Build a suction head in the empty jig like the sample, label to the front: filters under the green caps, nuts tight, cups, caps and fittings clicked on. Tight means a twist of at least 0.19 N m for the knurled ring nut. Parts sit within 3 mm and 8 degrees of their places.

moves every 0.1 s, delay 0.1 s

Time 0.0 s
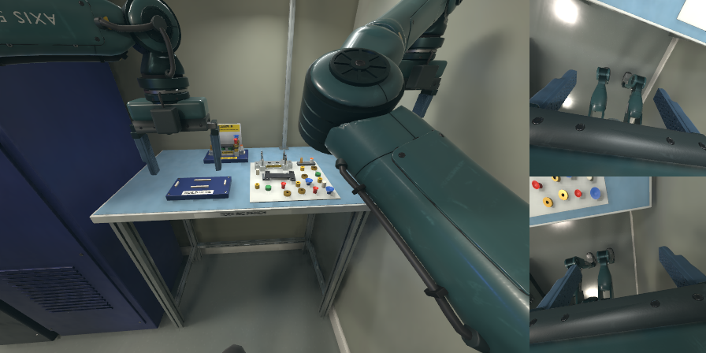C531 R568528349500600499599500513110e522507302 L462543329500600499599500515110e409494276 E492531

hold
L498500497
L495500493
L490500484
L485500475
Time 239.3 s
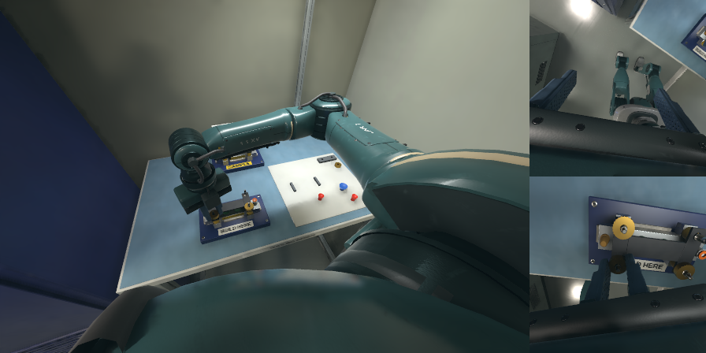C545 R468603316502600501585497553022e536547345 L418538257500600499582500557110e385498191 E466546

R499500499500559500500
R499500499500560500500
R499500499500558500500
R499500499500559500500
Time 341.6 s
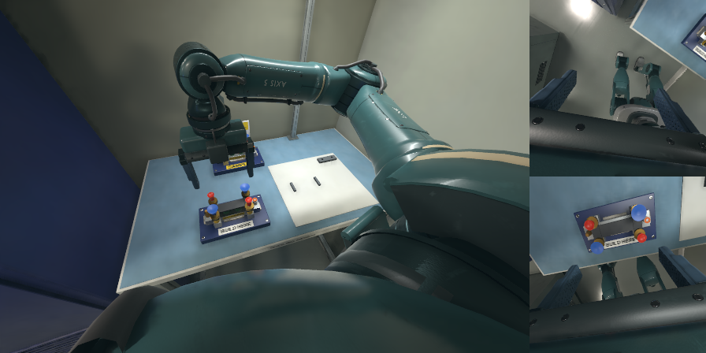C545 R479573321502600501595498531110e547533346 L418538257500600499582500557110e385498191 E466546

hold
hold
hold
hold
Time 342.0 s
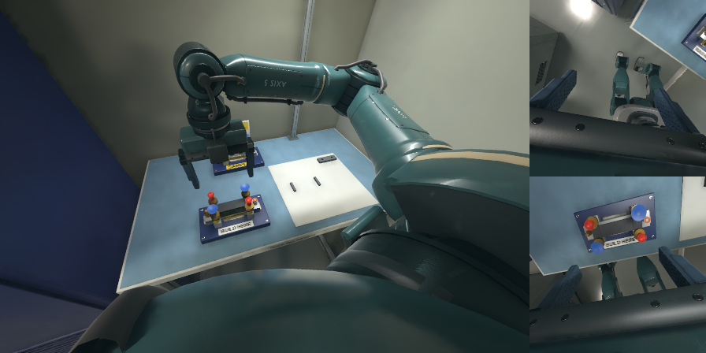C545 R479573321502600501595498531110e547533346 L418538257500600499582500557110e385498191 E466546

hold
hold
hold
hold
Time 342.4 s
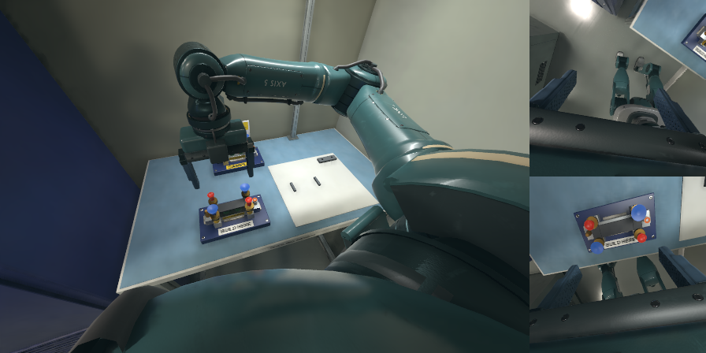C545 R479573321502600501595498531110e547533346 L418538257500600499582500557110e385498191 E466546

done
